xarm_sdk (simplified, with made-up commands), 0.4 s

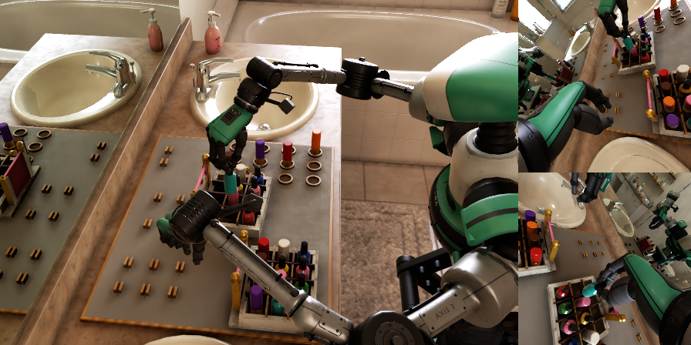R 581 -83 192, 4 2 -100, 71 71 4, 5, tips 15 35 124, 25 56 125, 7 55 125, -10 43 56, -22 42 51. L 600 197 204, 0 -1 -100, -50 87 -1, 14, tips 15 -32 124, 24 -61 125, 6 -61 126, -10 -40 66, -21 -40 59. Base. Camera 391 873 972, 10 -76 -64, -99 -12 -1
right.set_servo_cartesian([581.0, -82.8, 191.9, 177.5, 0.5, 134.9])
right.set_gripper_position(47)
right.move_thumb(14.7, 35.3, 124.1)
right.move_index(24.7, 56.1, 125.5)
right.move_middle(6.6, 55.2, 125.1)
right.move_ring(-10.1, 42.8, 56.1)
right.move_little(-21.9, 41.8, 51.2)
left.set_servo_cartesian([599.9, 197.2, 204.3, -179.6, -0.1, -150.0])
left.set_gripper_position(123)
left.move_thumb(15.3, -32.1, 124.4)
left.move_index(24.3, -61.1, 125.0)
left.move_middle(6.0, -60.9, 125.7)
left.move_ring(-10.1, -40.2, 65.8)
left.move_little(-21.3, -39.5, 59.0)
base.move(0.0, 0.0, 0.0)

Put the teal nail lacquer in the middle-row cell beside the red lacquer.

right.set_servo_cartesian([578.4, -60.3, 158.3, 177.4, 0.5, 132.3])
right.set_gripper_position(0)
right.move_thumb(17.6, 51.7, 118.6)
right.move_index(22.1, 46.9, 122.1)
right.move_middle(5.9, 48.6, 121.8)
right.move_ring(-10.3, 43.1, 56.0)
right.move_little(-21.2, 40.9, 51.9)
left.set_servo_cartesian([599.7, 197.0, 204.6, -179.6, -0.1, -150.0])
left.set_gripper_position(122)
left.move_thumb(15.3, -32.2, 124.4)
left.move_middle(5.9, -60.8, 125.7)
left.move_ring(-10.2, -40.2, 65.1)
left.move_little(-21.7, -39.5, 58.3)
base.move(0.0, -0.1, 0.0)
